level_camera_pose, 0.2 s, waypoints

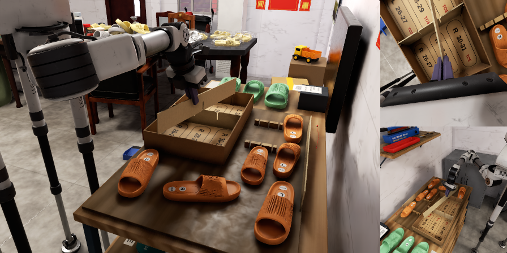R 12 351 859, 24 92 30, 80 -1 -60, 2. Base. Camera 513, 0 46 89, 100 0 0
R503588465524592530580499440002 B500500500

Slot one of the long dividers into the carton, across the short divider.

R501591485516592535592499461000
